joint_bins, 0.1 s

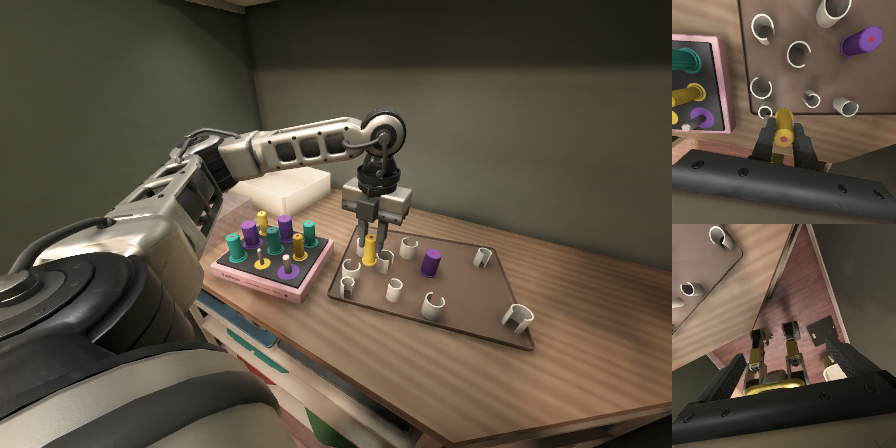R joints 123 41 -88 118 -57 98 -100, 317 -126 270, 0 0 -100, 0 -100 0, 110. L joints 92 60 -79 113 -84 101 67, 402 254 155, 1 0 -100, 23 -97 0, 23. Torso joints 403. Base. Head 44 34. Camera 104 62 435, 60 58 -56, 70 -72 0

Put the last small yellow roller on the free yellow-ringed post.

128 128 128 128 128 128 128 255 129 144 131 134 131 131 119 48 128 128 128 128 128 128
